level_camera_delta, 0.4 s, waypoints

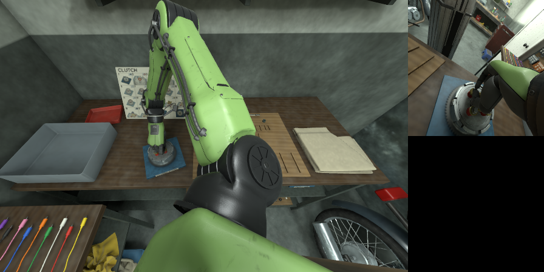R -187 537 341, 0 100 -2, 0 -2 -100, 0, tips 17 35 106, 19 56 108, 7 44 65, -10 42 58. Base. Head -66 52. Camera 634, 0 79 61, 100 0 0

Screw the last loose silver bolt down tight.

R500500501501531500500t500507496i502492496m500500498r500501498 B500500500
